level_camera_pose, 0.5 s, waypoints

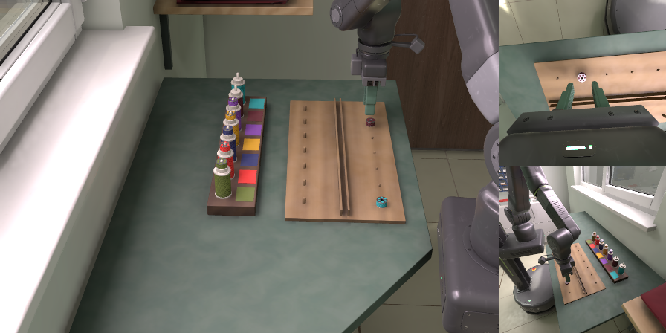R 243 753 1319, 0 100 0, -7 0 -100, 34. Camera 813, -1 57 82, 100 2 0
R561688580500600500493500400034

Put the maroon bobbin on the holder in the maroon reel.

R562698580500600500493500400034
